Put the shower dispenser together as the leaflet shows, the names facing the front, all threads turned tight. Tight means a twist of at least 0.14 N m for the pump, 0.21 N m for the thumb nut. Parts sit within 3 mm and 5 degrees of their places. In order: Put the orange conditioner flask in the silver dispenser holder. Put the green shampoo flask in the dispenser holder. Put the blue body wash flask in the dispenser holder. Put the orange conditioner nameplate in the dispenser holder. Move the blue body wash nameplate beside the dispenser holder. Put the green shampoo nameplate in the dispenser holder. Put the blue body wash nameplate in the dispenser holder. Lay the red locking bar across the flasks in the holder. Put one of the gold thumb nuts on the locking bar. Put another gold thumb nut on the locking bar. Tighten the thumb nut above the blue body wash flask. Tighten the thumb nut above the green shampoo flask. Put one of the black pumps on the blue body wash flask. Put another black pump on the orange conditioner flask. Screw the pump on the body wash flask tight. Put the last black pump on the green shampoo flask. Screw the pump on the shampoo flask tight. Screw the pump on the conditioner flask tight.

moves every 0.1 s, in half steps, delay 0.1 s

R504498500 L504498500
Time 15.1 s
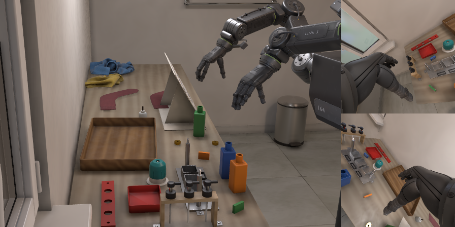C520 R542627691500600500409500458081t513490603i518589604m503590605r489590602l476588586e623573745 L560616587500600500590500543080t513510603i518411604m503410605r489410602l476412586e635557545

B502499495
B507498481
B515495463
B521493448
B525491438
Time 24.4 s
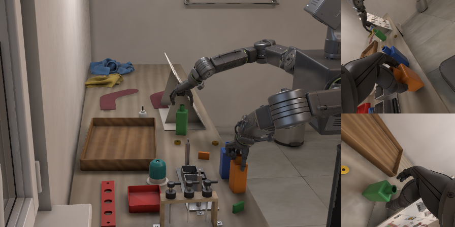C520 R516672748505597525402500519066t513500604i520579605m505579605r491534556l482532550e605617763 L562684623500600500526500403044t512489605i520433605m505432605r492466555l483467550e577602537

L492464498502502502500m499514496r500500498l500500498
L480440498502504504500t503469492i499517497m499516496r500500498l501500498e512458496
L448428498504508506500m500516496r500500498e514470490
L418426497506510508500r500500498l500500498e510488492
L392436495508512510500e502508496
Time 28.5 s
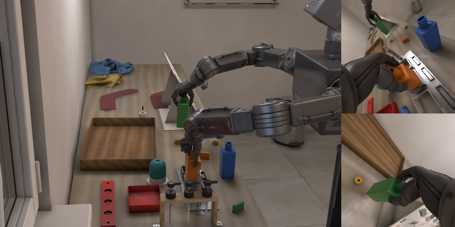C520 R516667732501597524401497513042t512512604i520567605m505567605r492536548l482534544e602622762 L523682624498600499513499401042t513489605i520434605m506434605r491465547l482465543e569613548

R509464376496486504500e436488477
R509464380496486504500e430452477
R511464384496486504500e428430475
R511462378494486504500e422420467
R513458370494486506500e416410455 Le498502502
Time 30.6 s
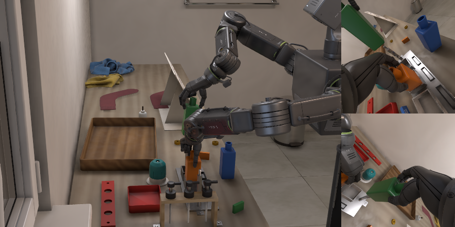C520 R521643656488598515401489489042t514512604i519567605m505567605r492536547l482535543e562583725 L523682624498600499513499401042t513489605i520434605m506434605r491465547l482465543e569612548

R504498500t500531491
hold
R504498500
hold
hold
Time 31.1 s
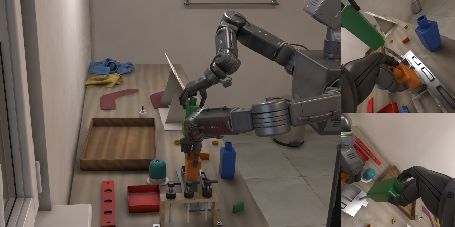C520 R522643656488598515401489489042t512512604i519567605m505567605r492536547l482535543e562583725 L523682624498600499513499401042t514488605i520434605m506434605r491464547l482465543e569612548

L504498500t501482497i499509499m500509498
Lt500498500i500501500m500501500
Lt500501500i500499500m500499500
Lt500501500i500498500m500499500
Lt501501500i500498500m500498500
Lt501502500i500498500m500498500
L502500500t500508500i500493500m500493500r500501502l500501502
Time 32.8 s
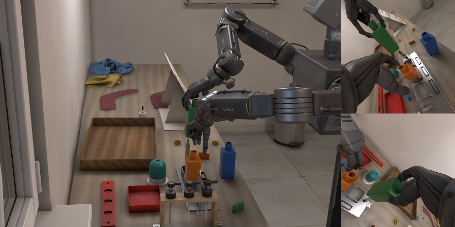C520 R524643648488598514401489489042t512512604i519567605m505567605r492536547l482535543e561577716 L528662610498600499529500404062t513499605i520424606m506423606r491466554l482467550e581598533

R545500372e520430336 L555470369500468498500
R535516374t503531491e509470346 L555472371500466496500
R521534378e495510360 L555472373500466498500
R497556392e481542380 L553472372500466498500
R479576410e467570406 L553472374500468498500
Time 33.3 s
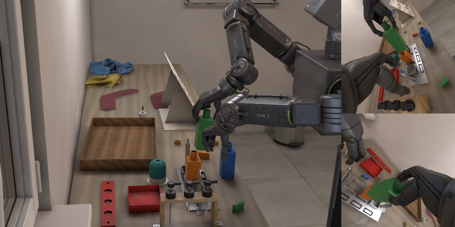C520 R532644623488598515401489489042t512512604i519567605m505567605r492536547l482535543e563565685 L539656583499600500550501413062t513499605i520424606m506423606r492467555l482467550e605598516

R473588438e459588434 L549476386500470498500
R474594462e452602462 L541480406500476496500
R482588482e456600484 L529486438500484498500
R490580494e462592496
R496566500e472574500 L508496488
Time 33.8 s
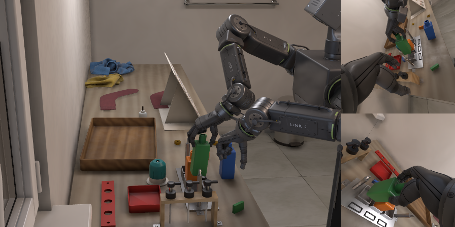C520 R528661609488598515401490489042t512512604i519567605m505567605r492536547l482535543e556581671 L547651562499600501565501424062t513499605i520424606m506423606r492467555l482467550e627604508

R500550502e480558502
R500530502e486542504
R502514502e492524504
hold
hold
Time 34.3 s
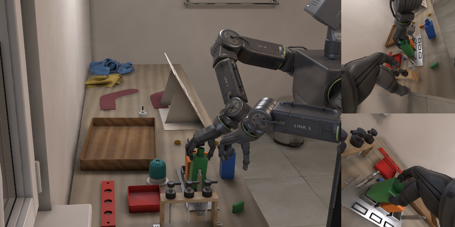C520 R527671609488598515401490489042t512512604i519567605m505567605r492536547l482535543e551592671 L548651560500600500566501425062t513499605i520424606m506423606r492467555l482467550e628605508

hold
hold
hold
R502496506 L502498506
hold
hold
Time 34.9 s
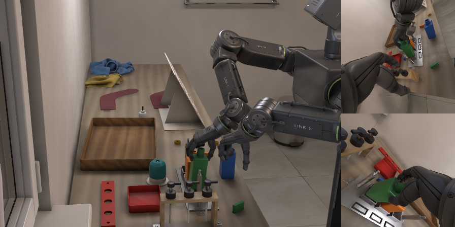C520 R527671609488598515401489489042t512512604i519567605m505567605r492536547l482535543e551593671 L548651560500600500566500425062t513499605i520424606m506423606r492467555l482467550e628605508

hold
hold
R500496504498502500500e502494498
R500496504496504500500e504490498
R500498504e504490496
R502502504496502500500
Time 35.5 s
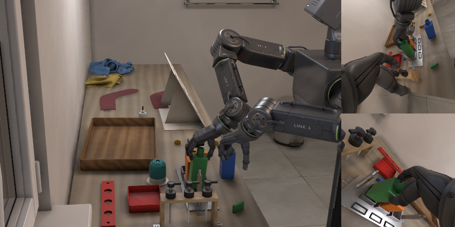C520 R527671609488598514401489490042t512512604i519567605m505567605r492536547l482535543e551592672 L548651560500600500566500425062t513499605i520424606m506423606r492467555l482467550e628605508

R504504506
R504504506500500500500
R500510500504500496500
R494516492510500492500e496528486
R490528486514500488500e492552482
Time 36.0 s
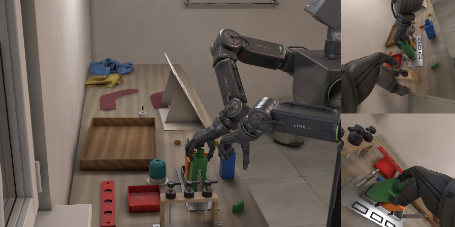C520 R527673610489598514401490491042t512512604i519567605m505567605r492536547l482535543e552591671 L548651561500600500566500425062t513499605i520424606m506423606r492467555l482467550e628605508

R488536484516500486500e492564478
R490540488514500490500e494562480
R494536492510500492500e496554484
Re498534490
R502510500
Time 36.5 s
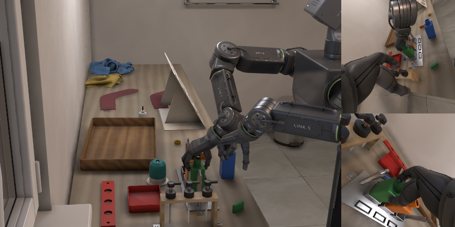C520 R525680607497597524400499490042t512512604i519567605m505567605r492536547l482535543e550602668 L548651560500600500566500425062t513499605i520424606m506423606r492467555l482467550e628605508

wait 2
R502498502
hold
R502500502t501516497i500492499m500492498 Lt500501500i500498500m500498500
Rt501500500i500499500m500499500e498514500
Rt500499500i500501500m500501500
Rt500499500i500502500m500502500
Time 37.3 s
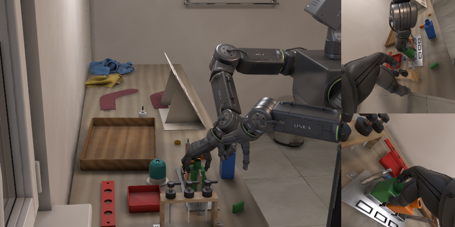C520 R525681607497597524400499490044t513511604i519567605m505567605r492536547l482535543e550604667 L548651560500600500566501425064t513499605i520422606m506422606r492467555l482467550e628605508

Rt500499500i500502500m500502500
Rt500498500i500502500m500502500
Rt500492500i500508500m500508500r500499503l500500501
Rt500492500i500509500m500508500l500499504
R500478502i500505500m500505500r500499506 L504500520500502500500
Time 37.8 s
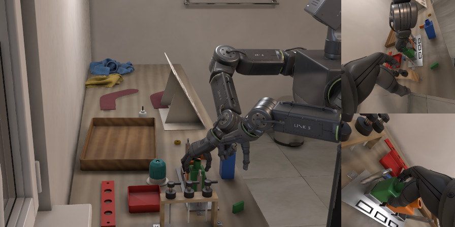C520 R525681607497597524400499490053t513507605i519572605m505572605r492536547l482535543e550605668 L548651560500600500566500425065t513499605i520422606m506421606r492467555l482467550e628605508

R500444502t500498500m500501500r500499504e504460504 L506506552500508500500
R502412518498492500500i500499500r500500503e506422524 L507512586500516500500
R506398546496480500500r500500502l500500501e511384556 L511516614500522500500
R509406582492468498500t500501500e511386604 L513518630500524500500
R513430614490460498500l500500501e511412648 L515518638500526500500
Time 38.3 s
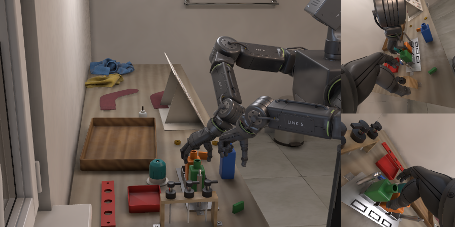C520 R525670609496597523401499486063t512501604i519577605m505577605r492534554l481534547e551595672 L549653571500600500561500421065t513499605i520422606m506421606r492467555l482467550e622602509

R515452636490456496500r500499501l501499502e512454684 L515520640500526500500
R515468648490454494500e524482702 L515520640500526500500
R517474652490452494500e544496708 L513520640500526500500
R517476652490452494500e566504707 L515520640502528500500
R519476650490452492500e588514701 L515520640502528500500
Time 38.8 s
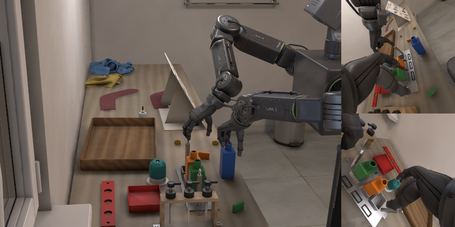C520 R526660633493599514409499458062t513502604i519577605m505577605r492534555l482533550e554584706 L551657598500600499547499411065t513499605i520422606m506421606r492467555l482467550e602595518

R519476650490454492500e606544699 L515520640502528500500
R519476650490454492500e620568681 L515520638502526500500
R517478650492454492500e630584663 L515520638502526502500
R515478650492452492500 L515520634502526502500
R515478650492452490500 L513522626502524502500
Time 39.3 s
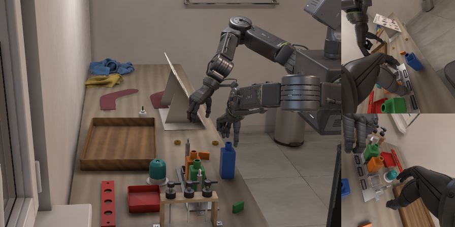C520 R529655663494600506427500432062t513502604i519577605m505577605r492533555l482533550e575592745 L553661625501600499529499404065t513499605i520422606m506421606r492467555l482467550e581591536

R513478640492456492500 L511530610502522500500
R513480624494460492500 L509538590502520500500
R509484592494468494500 L507544562502516500500
R507488554 L506544536
L504536514500506502500
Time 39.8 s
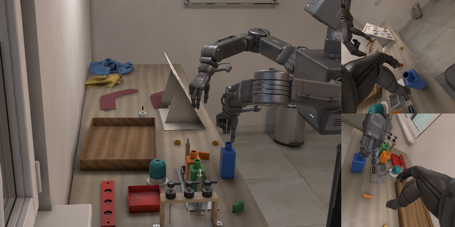C520 R532651689499600500449499414062t513502604i519577605m505577605r492533555l482533550e597605760 L555667646501600500514500401065t513499605i520422606m506421606r492467555l482467550e568595555

L502522504
hold
hold
hold
L502500498
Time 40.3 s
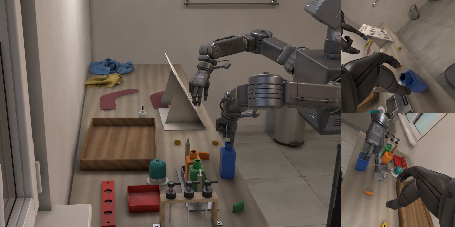C520 R532651692500600499453499412062t513502604i519577605m505577605r492533555l482533550e599606761 L555672649500600500512500401065t513500605i520422606m506421606r492467555l482467550e566598558

hold
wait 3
R502500496 L504498496
L504500494
hold
R502498496 L502500496
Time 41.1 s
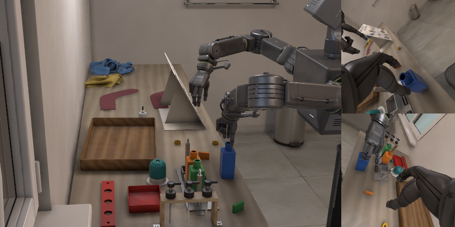C520 R532651692500600499453499412062t513502604i519577605m505577605r492533555l482533550e598606761 L555672648500600500512500401065t513500605i520422606m506421606r492467555l482467550e566599558

hold
hold
hold
L502526498t500496500i500504500m500505500e496512506
L502550498502500500500e492530512
L502564498i500504500m500505500e490538514
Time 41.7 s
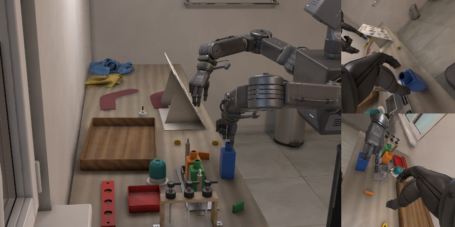C520 R532651692500600499453499412062t513502604i519577605m505577605r492533555l482533550e598606761 L555674648500600499512499401061t513498605i520424606m506424606r492467555l482467550e566599558

L502558500t499496500i500504500m500505500
L504540498i500504500m500505500
L504524498t500497500i500504500m500505500
Lt500497500i500504500m500505500
Lt500497500i500504500m500505500
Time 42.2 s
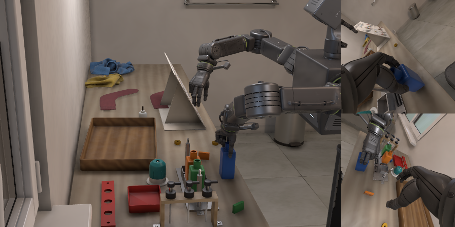C520 R532651692500600499453499412062t513502604i519577605m505577605r492533555l482533550e598606761 L555683648500600500512500401049t513493605i520430606m506431606r492467555l482467550e565605559

Lt500496500i500505500m500500499
Lt500501500i500505500
Lt500496499i500502499m500503499
Lt501484498i499507499m499510499r500499498l501500498
Lt502472495i499512498m499514497r500500497
Lt502470493i499515497m499515496l501500498
